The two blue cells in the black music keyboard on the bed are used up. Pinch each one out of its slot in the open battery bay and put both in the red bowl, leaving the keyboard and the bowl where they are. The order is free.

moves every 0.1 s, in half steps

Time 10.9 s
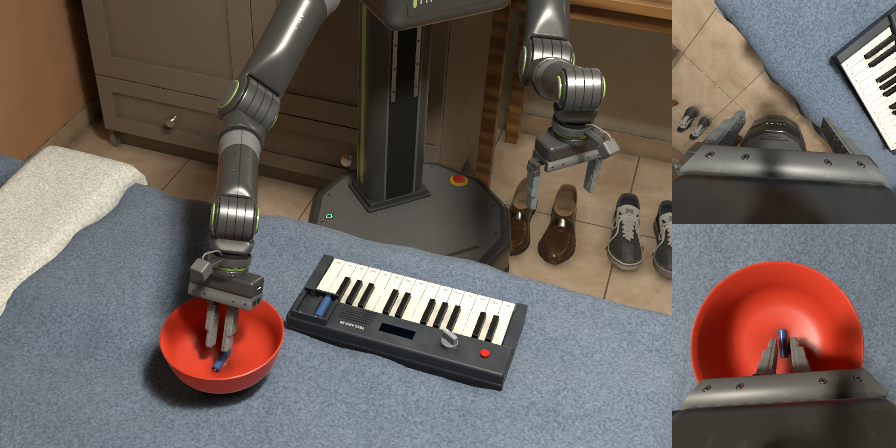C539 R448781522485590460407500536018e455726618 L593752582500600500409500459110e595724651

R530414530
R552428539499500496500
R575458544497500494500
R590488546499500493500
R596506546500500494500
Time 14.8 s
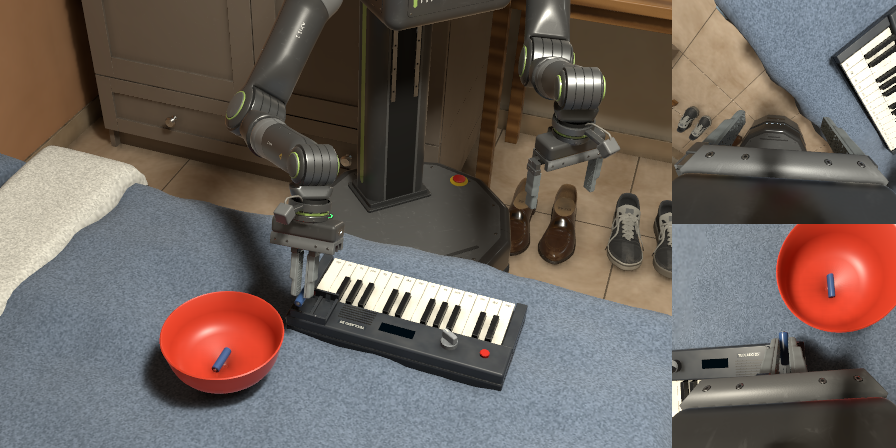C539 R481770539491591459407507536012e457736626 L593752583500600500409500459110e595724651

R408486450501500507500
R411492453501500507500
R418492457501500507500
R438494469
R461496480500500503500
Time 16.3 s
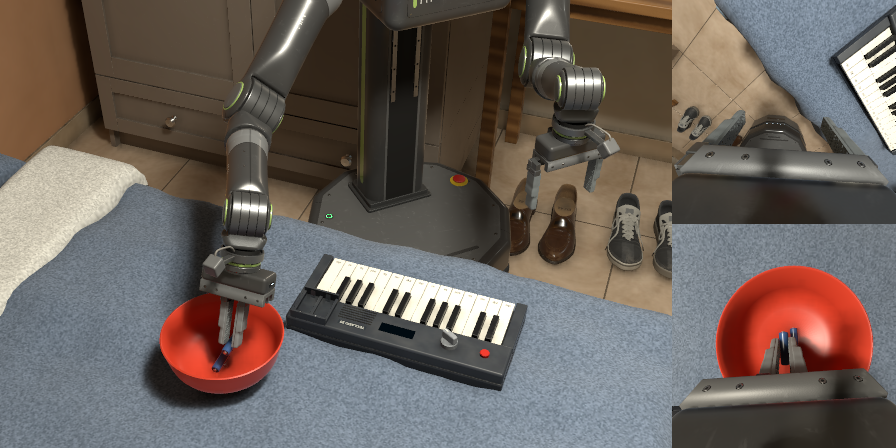C539 R453781520484591461407499536012e459727615 L593752582500600500409500459110e595724651

R499534496
R499522499500500500510
R500508500500500500506
hold
hold
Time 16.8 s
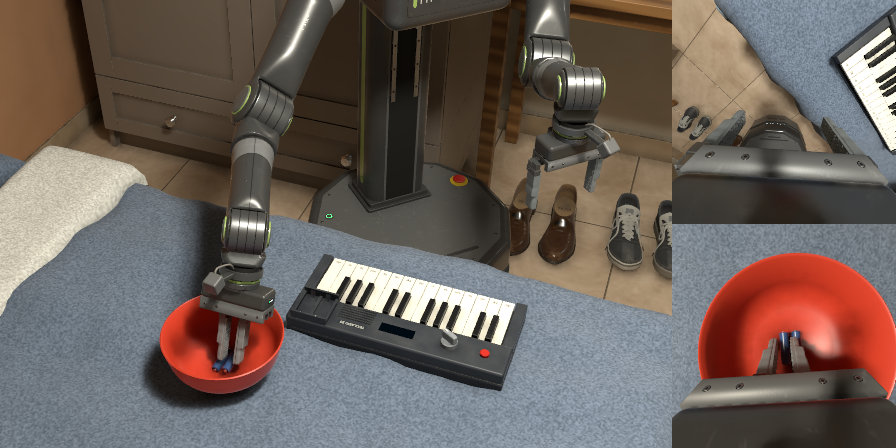C539 R452787519485591460406500535022e463727614 L593752583500600500409500459110e595724651

hold
hold
hold
hold
R500480506
R503460511
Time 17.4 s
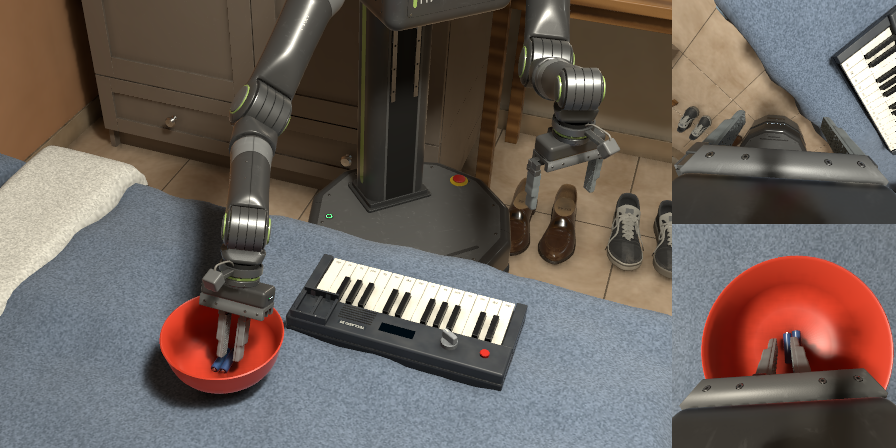C539 R452785519485591460406500535018e462727614 L593752582500600500409500459110e595724651

R506436517
R507416521500502500540
R510406530500502500540
R514406540500500500540
R515412547500500500540
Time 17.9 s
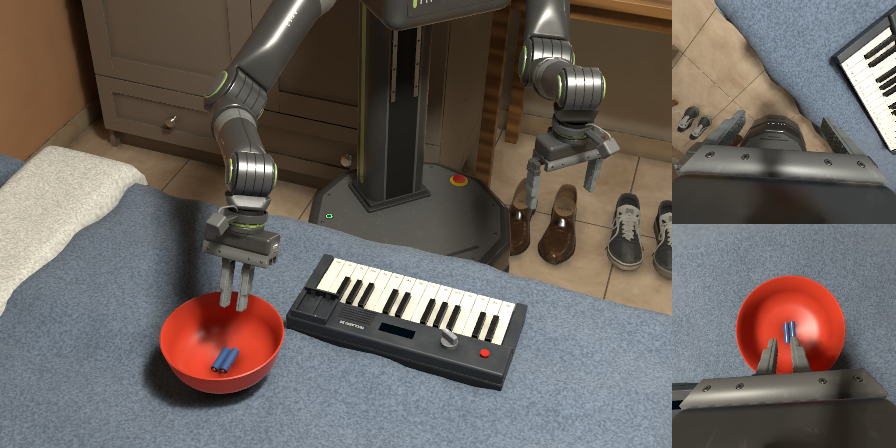C539 R455762527485590460406500535021e450724620 L593752583500600500409500459110e595724651

R515422550500500500540
R512442541501500499540
R508462528501500499540
R506480514500500500540
R501492507500500500540
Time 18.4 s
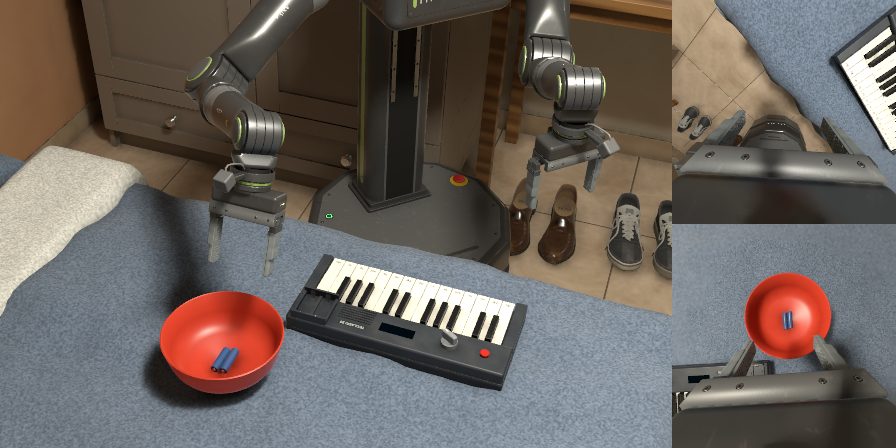C539 R457751535485590460406500535091e442719623 L593752583500600500409500459110e595724651

hold
hold
hold
R501498501
hold
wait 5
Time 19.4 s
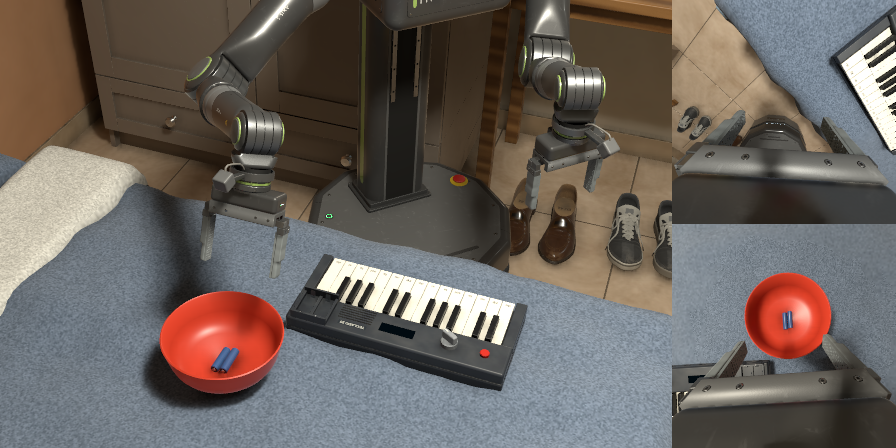C539 R457751535485590460406500535109e442719623 L593752583500600500409500459110e595724651

hold
hold
hold
hold
hold
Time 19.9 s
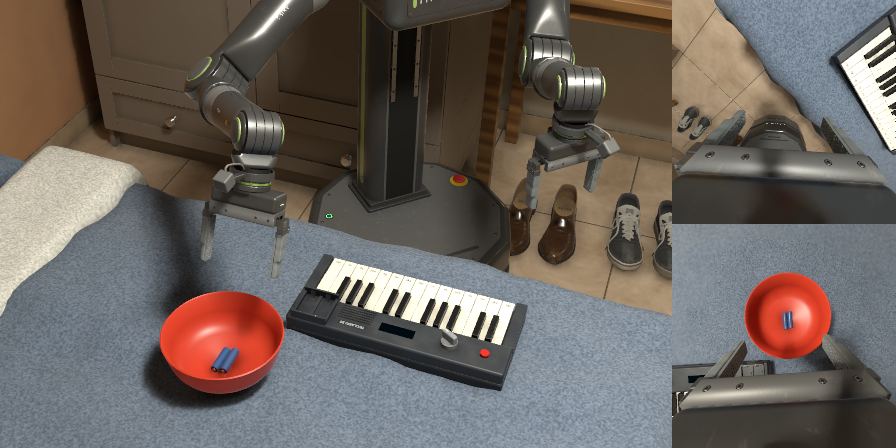C539 R457751535485590460406500535109e442719623 L593752583500600500409500459110e595724651

hold
hold
hold
hold
hold
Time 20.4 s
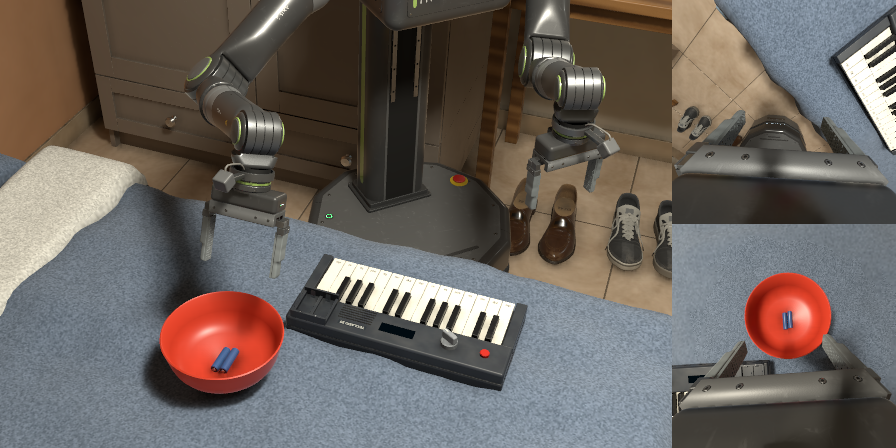C539 R457751535485590460406500535109e442719623 L593752583500600500409500459110e595724651

done
